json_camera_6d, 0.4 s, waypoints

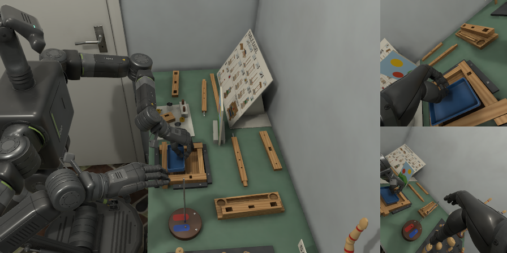R -120 159 845, 37 50 79, 79 -61 1, 96, tips 15 -12 123, 21 106 124, 4 106 125, -13 107 122, -28 104 102. L -26 111 1243, 10 72 69, -99 12 2, 0, tips 15 -40 123, 23 -53 125, 6 -54 124, -10 -43 56, -22 -42 51. Base. Camera 1021, 0 -71 -71
{"right": {"position": [-0.120, 0.159, 0.845], "rotation": [-0.486, -0.618, 0.617, 0.792, -0.610, 0.013], "gripper": 0.096, "thumb": [0.015, -0.012, 0.123], "index": [0.021, 0.106, 0.124], "middle": [0.004, 0.106, 0.125], "ring": [-0.013, 0.107, 0.122], "little": [-0.028, 0.104, 0.102]}, "left": {"position": [-0.026, 0.111, 1.243], "rotation": [0.074, 0.684, -0.726, -0.992, 0.124, 0.016], "gripper": 0.000, "thumb": [0.015, -0.040, 0.123], "index": [0.023, -0.053, 0.125], "middle": [0.006, -0.054, 0.124], "ring": [-0.010, -0.043, 0.056], "little": [-0.022, -0.042, 0.051]}, "base": [0.000, 0.000, 0.000]}

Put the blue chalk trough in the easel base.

{"right": {"position": [-0.120, 0.159, 0.845], "rotation": [-0.486, -0.619, 0.617, 0.792, -0.610, 0.013], "gripper": 0.096, "thumb": [0.015, -0.012, 0.123], "index": [0.021, 0.106, 0.124], "middle": [0.004, 0.106, 0.125], "ring": [-0.013, 0.107, 0.122], "little": [-0.028, 0.104, 0.102]}, "left": {"position": [-0.025, 0.115, 1.247], "rotation": [0.091, 0.690, -0.718, -0.991, 0.136, 0.005], "gripper": 0.000, "thumb": [0.017, -0.054, 0.118], "index": [0.022, -0.046, 0.122], "middle": [0.006, -0.049, 0.122], "ring": [-0.010, -0.043, 0.056], "little": [-0.021, -0.042, 0.051]}, "base": [0.000, 0.000, 0.000]}
